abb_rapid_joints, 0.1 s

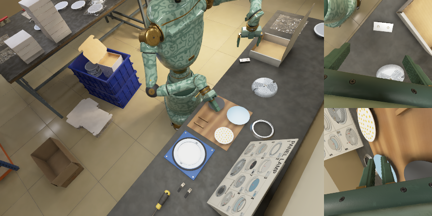R joints 32 33 -52 112 16 -88 0, 543 -183 77, 82 -9 -56, -56 5 -83, 13. L joints 80 64 -74 124 123 -116 48, 394 280 183, 1 0 -100, 76 65 1, 110. Torso joints 347. Base. Camera 897 -717 1087, -50 25 -83, 65 75 -17
T_ROB_R: MoveAbsJ [31.8,32.6,-51.6,111.7,16.3,-87.6,0.0], vmax, fine, tool0;
T_ROB_R: g_MoveTo 13.4;
T_ROB_L: MoveAbsJ [80.1,64.1,-74.1,124.0,123.0,-116.2,47.6], vmax, fine, tool0;
T_ROB_L: g_MoveTo 110.0;
Set_torso [347.5];
Set_base [0.0,0.0,0.0];

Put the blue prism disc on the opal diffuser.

T_ROB_R: MoveAbsJ [35.3,31.5,-57.9,109.1,16.1,-78.3,-6.2], vmax, fine, tool0;
